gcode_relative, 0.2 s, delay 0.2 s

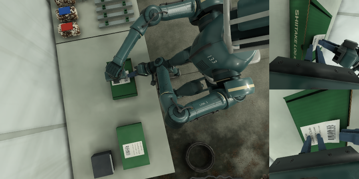R 579 6 911, 4 0 -100, -100 2 -4, 21. L 493 5 924, 80 -1 -60, 60 -2 80, 11. Base. Camera 513 221 1822, -3 -14 -99, -98 20 0

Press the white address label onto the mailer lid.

T1 G91 G1 X-0.5 Y0.1 Z1.0 A0.0 B0.0 C0.0 S20.9
T2 G91 G1 X-10.2 Y24.6 Z17.7 A1.4 B-0.9 C-1.2 S51.0
